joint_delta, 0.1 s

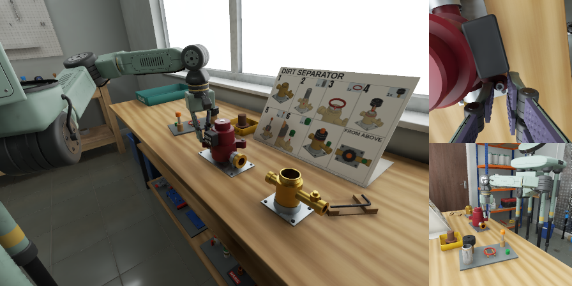R joints -58 103 81 119 74 92 57, 636 -27 94, 0 0 -100, -87 49 0, 15. Torso joints 614. Base. Camera 178 -501 390, 65 61 -45, 65 -75 -7

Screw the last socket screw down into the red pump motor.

R489534516506479465199500 B500500500
